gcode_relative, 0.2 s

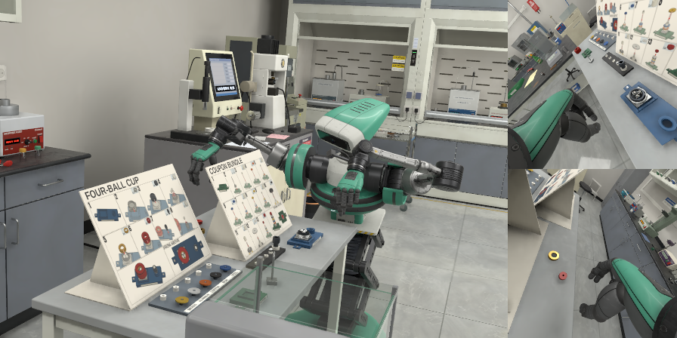R 581 -411 144, 0 0 -100, 91 -42 0, 51, tips 15 14 125, 24 80 126, 7 80 126, -10 40 66, -21 39 60. L 592 106 123, 1 1 -100, -100 7 -1, 0, tips 15 -37 124, 16 -56 125, 6 -44 74, -10 -40 66, -21 -39 60. Base. Camera 2346 503 612, -91 -37 -20, -39 92 7

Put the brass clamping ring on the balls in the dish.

T1 G91 G1 X46.2 Y0.7 Z-15.3 A-0.1 B0.2 C8.0 S51.1
